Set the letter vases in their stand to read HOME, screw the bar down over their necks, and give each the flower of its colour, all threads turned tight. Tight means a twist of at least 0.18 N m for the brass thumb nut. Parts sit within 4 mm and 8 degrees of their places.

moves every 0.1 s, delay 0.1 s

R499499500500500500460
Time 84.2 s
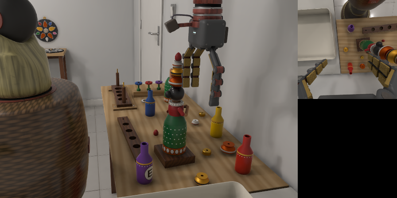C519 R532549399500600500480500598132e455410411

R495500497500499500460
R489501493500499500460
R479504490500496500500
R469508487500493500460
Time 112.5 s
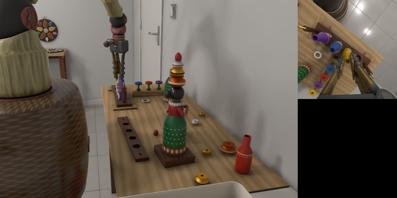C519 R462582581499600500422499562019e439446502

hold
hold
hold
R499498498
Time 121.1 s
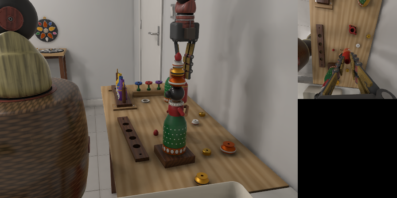C519 R528554486501600499587500550019e459416445

R467486552501461501500
R467486553501460501500
R467487553501460501500
R467488553501459501500
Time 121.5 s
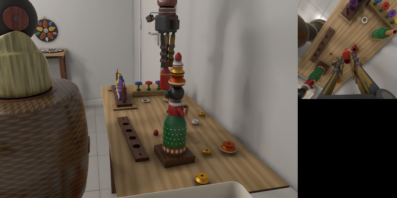C519 R513549510501600499544500590019e452414453

R467489552501460501500
R467489552501461501500
R467489553501462501500
R467488553501464501500
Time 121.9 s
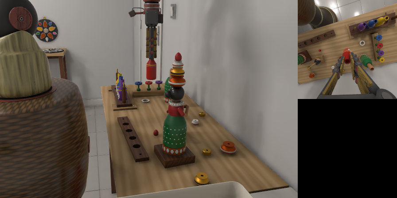C519 R499545533500600500487501599019e447416463

R467489553500467500500
R466490553501469500500
R466493553501471501500
R466496552501475501500
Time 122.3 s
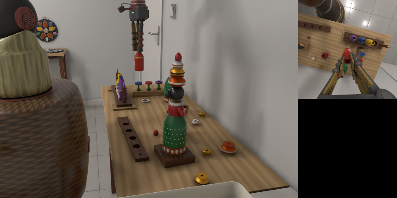C519 R485541556500600499443501582019e442420475

R465501552501477500500
R464507551501480500500
R464512550501483500500
R465517548501485501500
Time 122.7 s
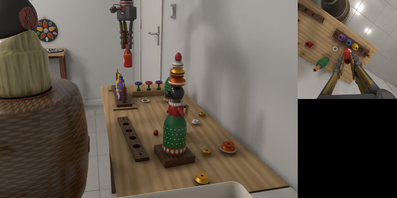C519 R469545579501600499421501561019e438429489

R468522545501486501500
R475534534501488500500
R483545522502490500500
R492548509502494500500
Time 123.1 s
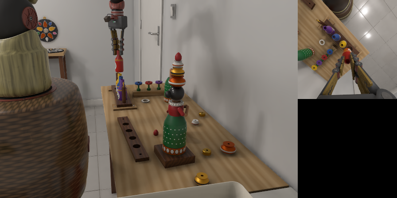C519 R458559595500600499411501546019e435442503

R499543501501497500500
R501531498
R500521498
R499508499
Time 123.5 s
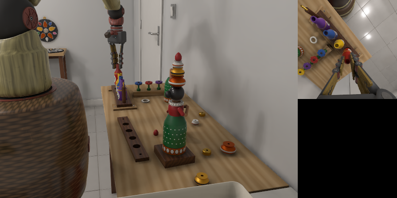C519 R458575596500600500410500543019e436450507

R499501498
hold
hold
hold
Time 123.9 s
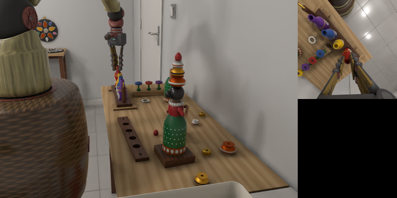C519 R458575595500600500410500543019e436450507

hold
hold
R499497497
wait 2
R500498499
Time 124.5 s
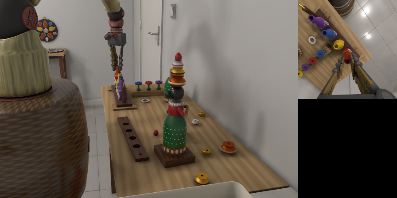C519 R458575595500600500410500543019e436450507

hold
R499500499
R499504499501500500500
R499508499
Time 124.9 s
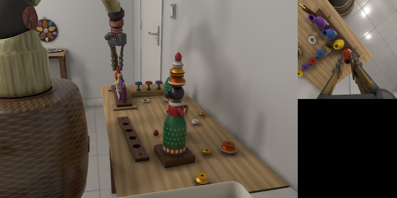C519 R458576595500600500410500543019e436451508

R499510498501500500500
R499511498
R499509499502500500500
R499506499
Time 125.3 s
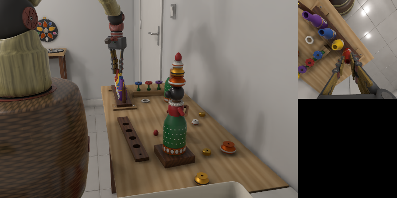C519 R458582595500600501410500543019e436453509

hold
hold
R499500498500500500517
hold
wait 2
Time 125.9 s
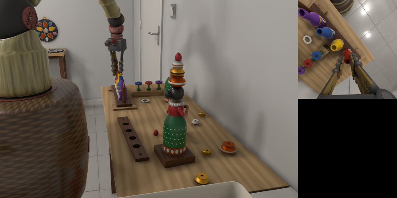C519 R458582595500600502410499543019e436453508

hold
hold
hold
hold
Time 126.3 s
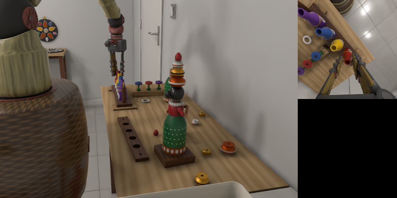C519 R458583595500600502410499543037e436453508

hold
hold
R500490499
R500481499
R499471498500499500500
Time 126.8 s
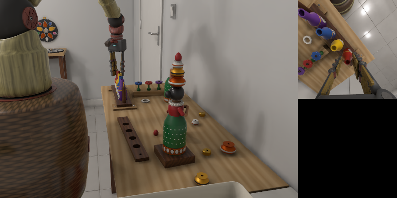C519 R458581595500600502410499543036e436451507

R500468493499499500526
R503470479499498500500
R506478462499497500500
R509490448500496500500
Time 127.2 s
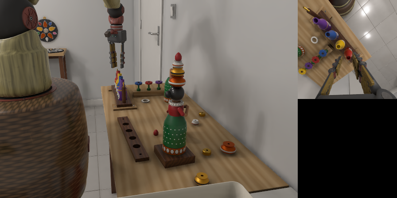C519 R459569589500600502409499541039e436440499

R510501441500494500500
R511508439499493500500
R511509440499492500500
R511509439499491500500
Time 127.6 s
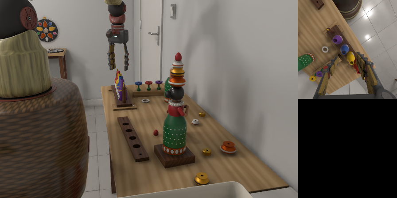C519 R464570564500600502405499532063e438430486

R511508439499489500500
R511507439499488500500
R510508439499487500500
R510508439499486500500
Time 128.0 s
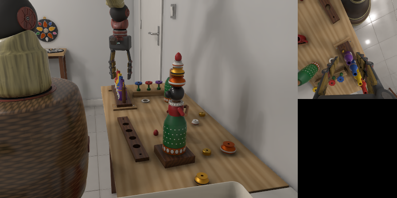C519 R469574538499600502401499516063e441424473

R511508439499486500500
R511508439499487500500
R511508439499488499500
R511507439499489499500
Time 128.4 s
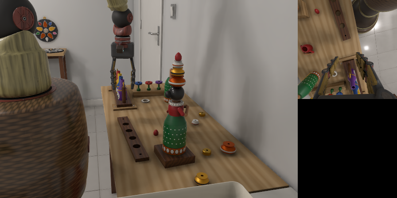C519 R474579511499600502400499495063e444420461

R511508439498489500500
R511508439499491500500e513497480
R511508439499492499500e514498479
R511508440499494499500e514500478
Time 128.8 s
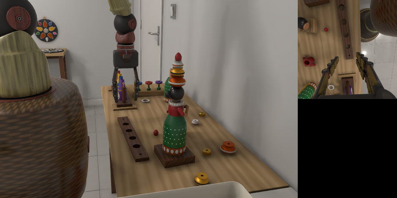C519 R479583485499600502402499480063e448418450

R510511443499495499500e516504480
R508520458499496499500
R505528476498497499500
R502526491
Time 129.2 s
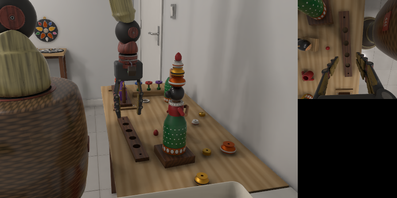C519 R483590464499600501404500473063e457423445

R501519498
R500509499
hold
hold
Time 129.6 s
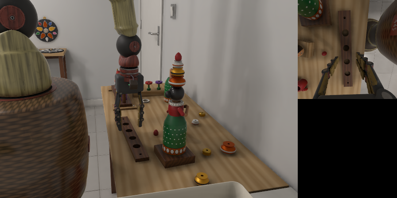C519 R483598463500600500404500472063e461427448

hold
R501504499
R502509499500499500500
R502513498
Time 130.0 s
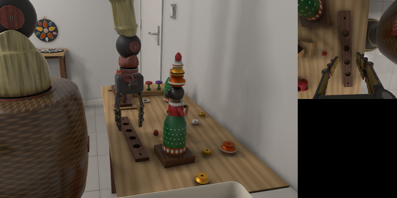C519 R484599463500600500404500472063e462429449

R501515498501500500472
R500514498501500500500
R499510499
R499504500
